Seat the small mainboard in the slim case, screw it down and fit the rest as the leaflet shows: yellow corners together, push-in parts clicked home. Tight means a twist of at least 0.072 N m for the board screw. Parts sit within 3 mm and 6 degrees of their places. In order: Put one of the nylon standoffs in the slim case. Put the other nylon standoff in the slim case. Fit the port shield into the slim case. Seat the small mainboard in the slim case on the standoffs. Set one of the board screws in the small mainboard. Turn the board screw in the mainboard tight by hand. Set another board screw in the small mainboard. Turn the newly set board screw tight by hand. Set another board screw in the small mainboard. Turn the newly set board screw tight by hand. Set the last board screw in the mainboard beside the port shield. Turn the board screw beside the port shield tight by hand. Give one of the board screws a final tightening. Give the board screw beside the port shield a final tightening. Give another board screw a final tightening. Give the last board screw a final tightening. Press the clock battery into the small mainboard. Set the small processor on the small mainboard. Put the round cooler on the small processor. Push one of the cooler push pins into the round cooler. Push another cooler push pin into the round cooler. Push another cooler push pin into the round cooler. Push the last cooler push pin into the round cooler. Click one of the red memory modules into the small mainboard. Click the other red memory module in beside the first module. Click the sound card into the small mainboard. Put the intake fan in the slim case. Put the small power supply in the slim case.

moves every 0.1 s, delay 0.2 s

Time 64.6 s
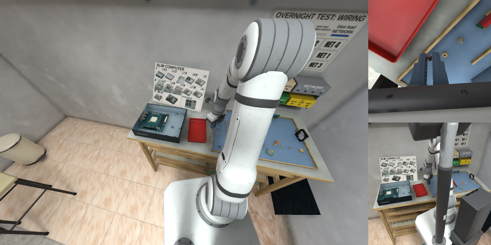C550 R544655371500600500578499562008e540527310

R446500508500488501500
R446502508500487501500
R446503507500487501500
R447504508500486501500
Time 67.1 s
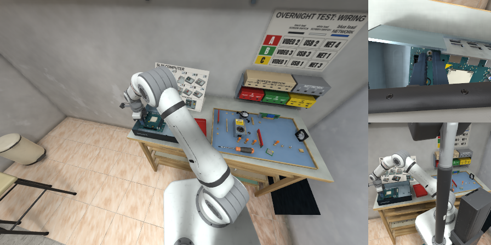C550 R433666387499600500498500600008e485557329

R501514500
R501513500
R500509500
R500507500
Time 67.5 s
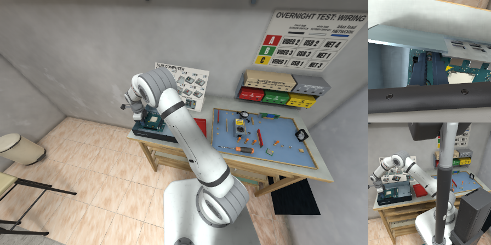C550 R433670387499600500497500600008e484558330

R500507500
R500507500
R500507500
hold
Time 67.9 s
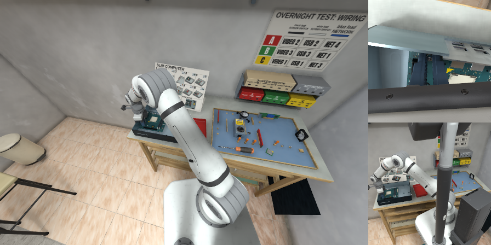C550 R433671387499600500497500600008e484559330

hold
R500506500500515500500
R500505500500530500500
R500505500500535499500
R500505500500533499515
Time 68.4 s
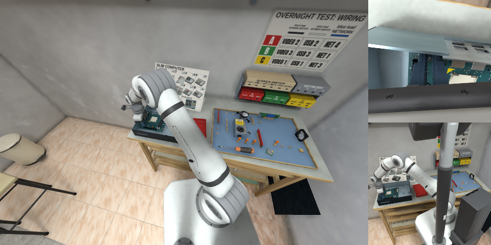C550 R433671387499600500512500599008e484559330

R500505500500521500505
R500505500500508500500
hold
hold
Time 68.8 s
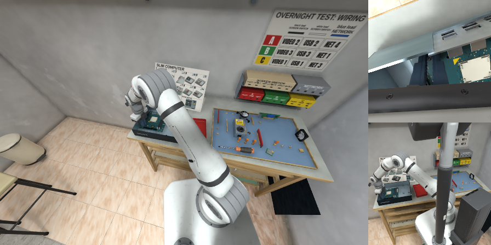C550 R433671386500600500547500588014e484559330

hold
R500499500
R500495500500500500487
R500496500
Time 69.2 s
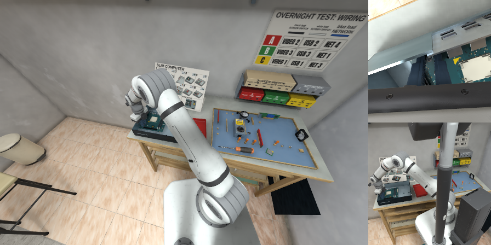C550 R433670386500600500548500588013e484559330

hold
hold
hold
hold
R500508500
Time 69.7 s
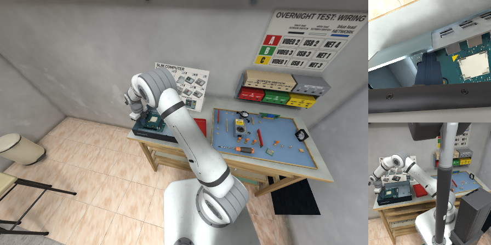C550 R433668387500600500548500588000e484558329

R500511500500504500500
R500510500500523500500
R500508500501543500500
R500508500500553499500
R500508500500555500500
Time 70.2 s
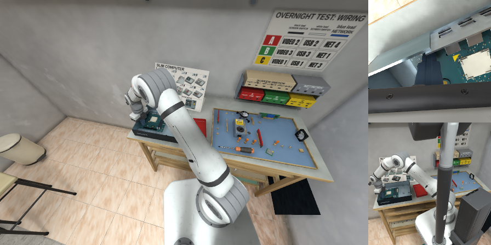C550 R433670387500600500566500575000e484559330

R500508500500555500500
R500508500500555500500
R501508500500556500500
R501508500500556500500
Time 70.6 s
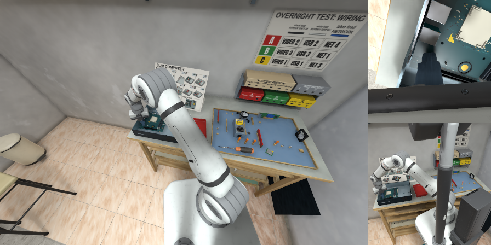C550 R433669387500600500600500504000e484559330

R501508500500555499500
R501508500500555499500
R501508500500555500500
R501508500500556500500
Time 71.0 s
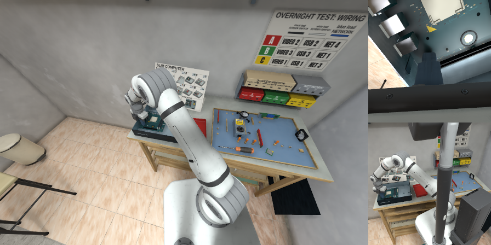C550 R433669387500600500571500430000e484559330

R501508500500556499500
R501508500500555499500
R501508500500555500500
R501508500500552500500
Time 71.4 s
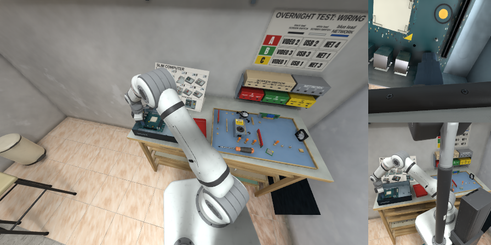C550 R433670387500600500497500400000e484559330

R501508500500533499500
R501508500500512499500
hold
hold
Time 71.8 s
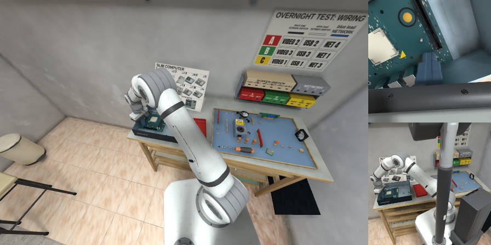C550 R433670387500600500442500419000e484559330

R501504500
R501502500500496500500
R501501500500475500500
R500501500500453500500
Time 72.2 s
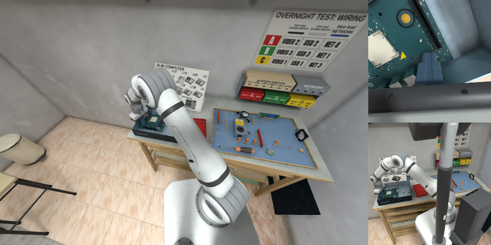C550 R433669386500600500443500418000e484558329

R500503500500442500500
R500504500500440500500
R500504500499440500500
R500504500499440500500
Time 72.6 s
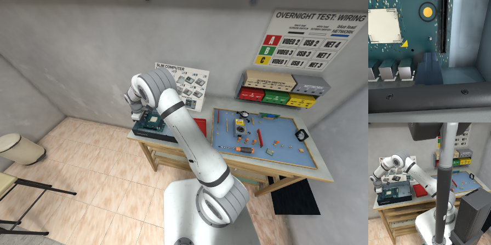C550 R433669386500600500507500400000e484558329

R500504500500440500500
R500504499500440501500
R500503499499440500500
R501504500499440500500
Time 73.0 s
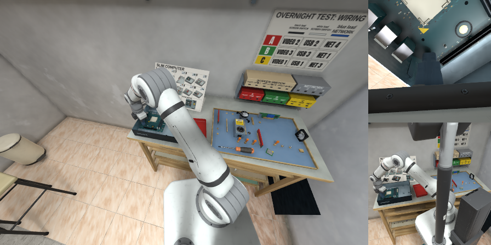C550 R433669386500600500582500443000e484558329

R500504500500440500500
R500504500500440500500
R500503500500440500500
R500504500499440500500
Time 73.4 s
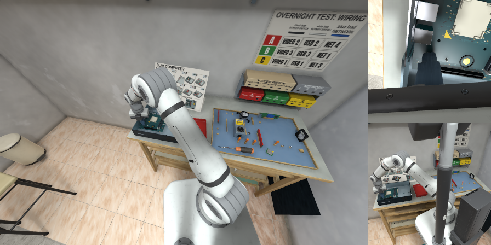C550 R433669386500600500596500529000e484558329

R500504500499440500500
R500504500500440500500
R500504500500440501500
R500503500500440500500
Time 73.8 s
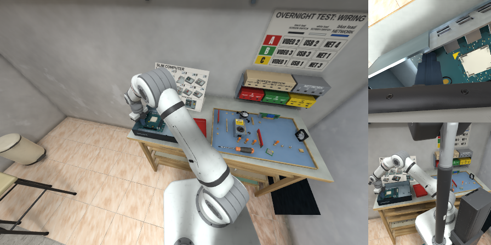C550 R433669386500600500527500596000e484558329

R500503500500440500500
R500504500499440500500
R501504500499440500500
R500504500500440500500
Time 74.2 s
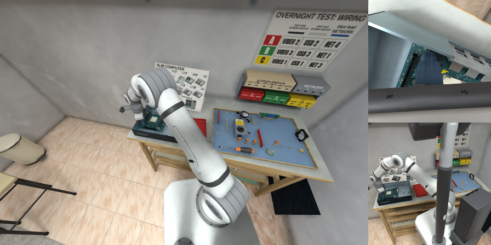C550 R433669386500600500451500587000e484558330

R500504499500440501500
R500504499500440501500
R500504500500440500500
R500504500500444500500
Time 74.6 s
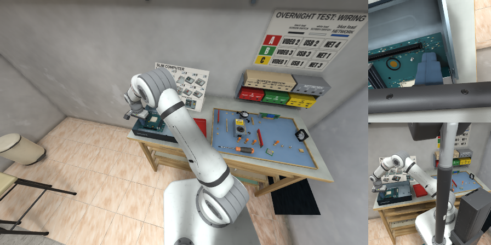C550 R433669386500600500401500516000e484558330

R500507500500465500500
R501510500500491500500
R500509500500523500500
R500509500500548500500
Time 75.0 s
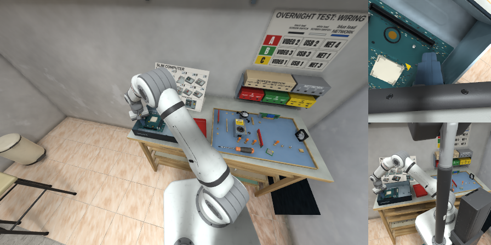C550 R433670387500600500411500455000e484558330

R500509500500559500500
R500509500500561500500
R500509501500561500500
R500508501500561499500
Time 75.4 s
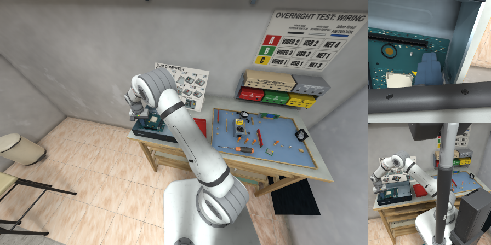C550 R433670387500600500402500519000e484559330

R501508501500561499500
R501508501500562500500
R501508501500562500500
R501508501500561499500
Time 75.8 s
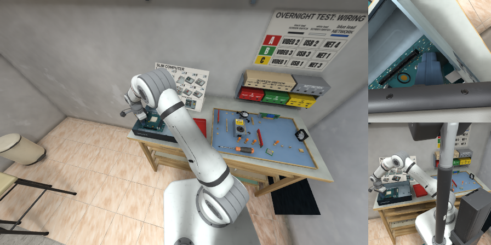C550 R433670387500600500454500589000e484559330

R501508500500561499500
R502508500500561499500
R502508500500561500500
R502508500500562500500
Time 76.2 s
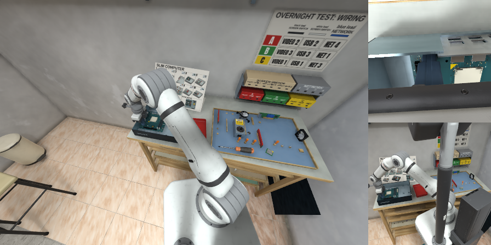C550 R433670387500600500540500591000e484559330

R502508500500562499500
R502508500499561499500
R502508499500561499500
R501508499500561499500
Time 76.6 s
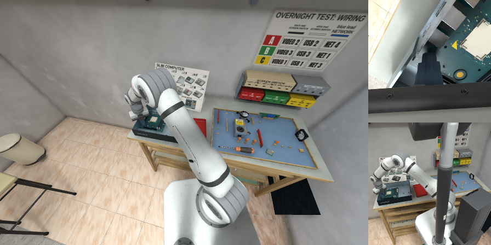C550 R433670387500600501597500525000e484559330

R501508499500561499500
R501508499500562500500
R501508499500562500500
R501508499500561500500
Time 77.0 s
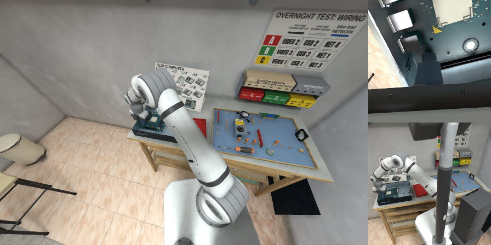C550 R433670387500600501580500440000e484559330

R501508499499561500500
R501508499499561500500
R500508499500561499500
R500508499500557499500
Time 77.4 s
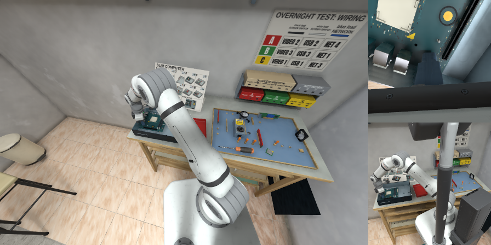C550 R433670387499600500504500400000e484559330

R500508499500537500500
hold
hold
hold
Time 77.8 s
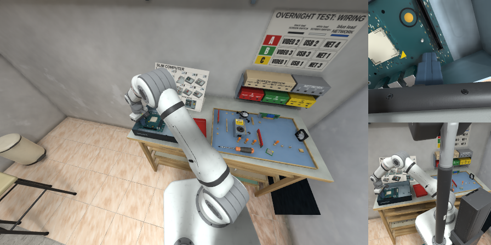C550 R433670387499600501442500418000e484559330

R500505500
R500502500499497499500
R500501500500476500500
R500502499500453500500
R501503499500443500500
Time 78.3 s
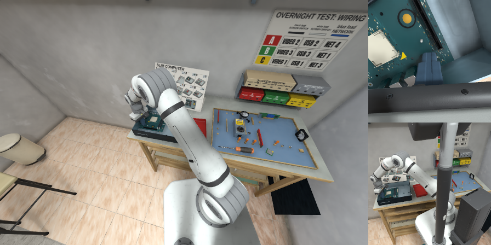C550 R433669387500600500447500415000e484558329

R500504500499441500500
R500504500499440500500
R500504500500440501500
R500504500500440501500
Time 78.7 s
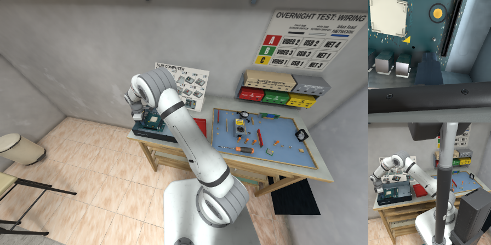C550 R433669386500600500539500408000e484558329

R500503500500440500500
R500504500499440500500
R500504500499440500500
R500504500500440500500
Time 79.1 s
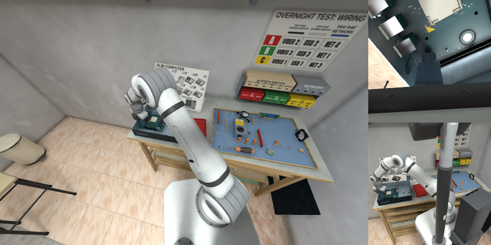C550 R433669386500600500593500462000e484558329

R500504500500440500500
R500504500500440500500
R500504500500440500500
R500504500500440500500
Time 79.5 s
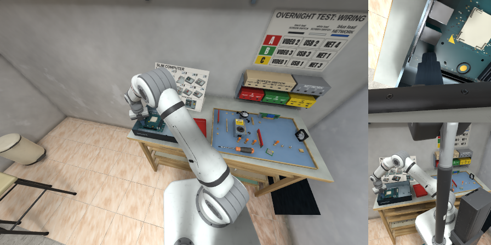C550 R433669387500600500587500549000e484558330

R500503500499440500500
R501503500499440500500
R501504500500440500500
R500504499500440500500
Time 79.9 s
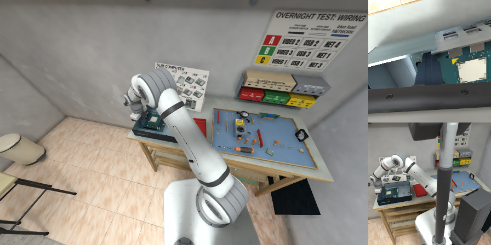C550 R433669387500600500516500599000e484558330

R499504499500439500500
R500504500500439501500
R500504500499440501500
R500503500500441500500
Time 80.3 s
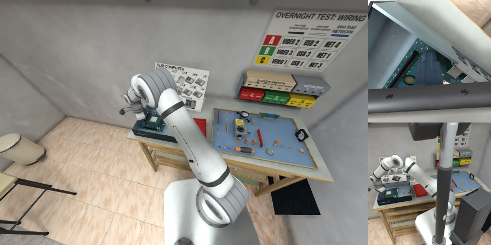C550 R433669386500600500433500574000e484558329

R500504500500440500500
R500504500500440500500
R500504500500444500500
R500507500500465500500
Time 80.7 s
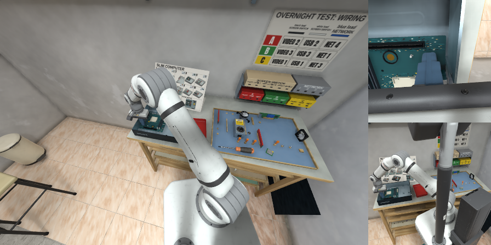C550 R433669386500600500400500494000e484558330

R500510500500491500500
R501509500500523500500
R501509500500547500500
R501509500500559500500
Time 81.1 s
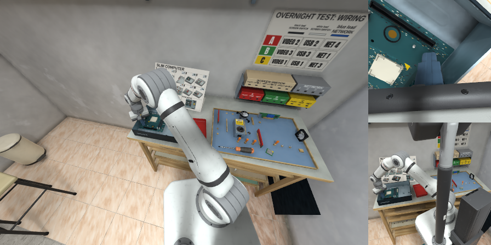C550 R433670387500600501409500459000e483559330

R501509500500561500500
R501509500500561499500
R501509500500562499500
R501509500500562500500
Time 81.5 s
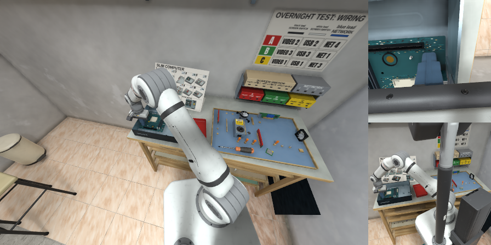C550 R433670387499600501408499540000e484559330

R501509500500561500500
R501509500499561499500
R501509500499562499500
R501509500500562499500
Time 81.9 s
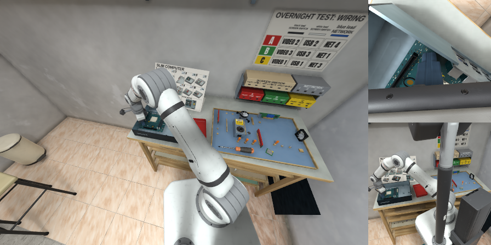C550 R433670387499600501474499597000e484559330

R501508500500561500500
R501508500500561500500
R501508500500561499500
R501508499500561499500
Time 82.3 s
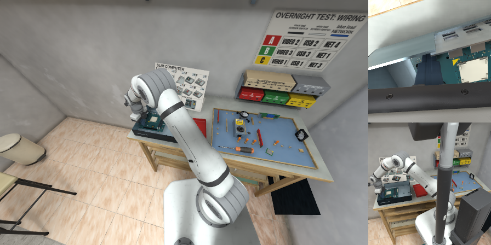C550 R433670387499600500560500580000e484559330

R501508499500561500500
R501508499500562500500
R501508499499562500500
R501508499499561500500
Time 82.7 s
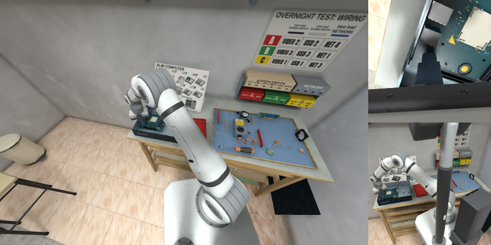C550 R433670387500600501600500504000e483559330

R501508499500561499500
R501508499500561499500
R501508499500561500500
R501508499500562500500
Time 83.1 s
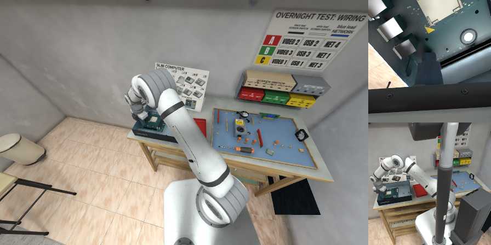C550 R433670387500600501565500424000e484559330

R500508499500562500500
R500508500500561499500
R500508500500557499500
R500508500500536500500
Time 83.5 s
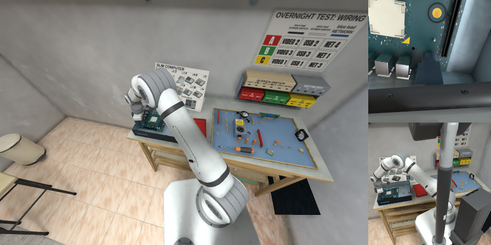C550 R433670387500600501481501402000e483559330

R500508500500514500500
hold
hold
R500505500
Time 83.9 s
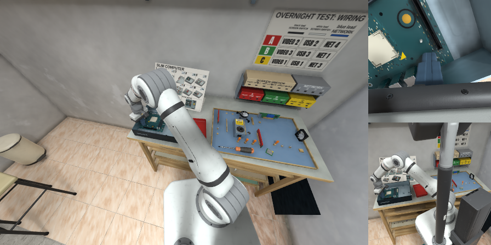C550 R433670387500600500442500419000e483559330

R500502500500497500500
R500501500500476500500
R501502500500453500500
R500503500499442500500
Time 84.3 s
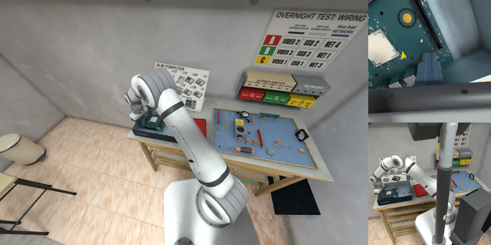C550 R433669386500600500454500411000e484558329

R500504500499440500500
R500504500499440501500
R501504499500440501500
R500503500500440500500
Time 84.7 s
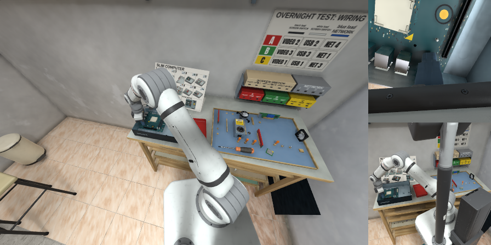C550 R433669386500600500539500408000e484558330

R500503500500440500500
R500504500499440500500
R500504500499440500500
R500504500500440500500
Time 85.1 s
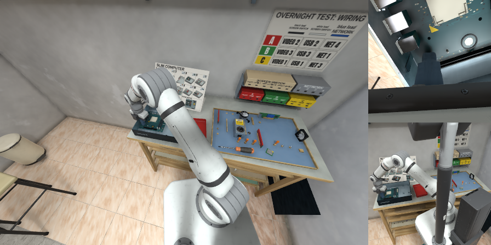C550 R433669386500600500599500484000e484558329

R500504500500440500500
R500504500500440500500
R500504500499440500500
R500504499499440500500
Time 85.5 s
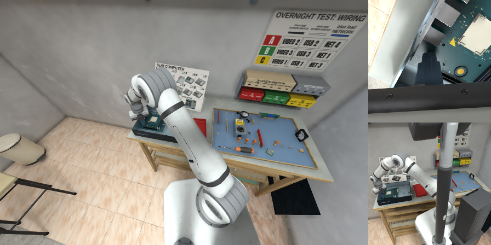C550 R433669387500600500581500558000e484558330

R500504500500440500500
R500504500500440501500
R500503500500440500500
R500503500500440500500
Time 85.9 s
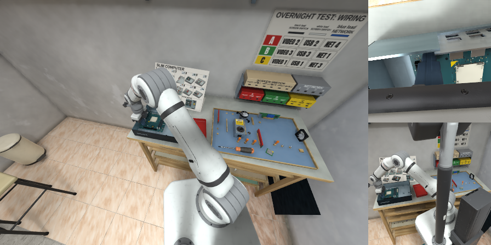C550 R433669387500600500494500600000e484558330

R500504499500440500500
R500504500499440500500
R500504500499440500500
R500504500500440501500
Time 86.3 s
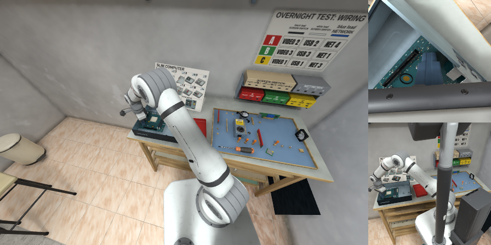C550 R433669387500600500418500557000e484558330

R501504499500440501500
R501503500500440500500
R500504500500444500500
R499508500500465500500
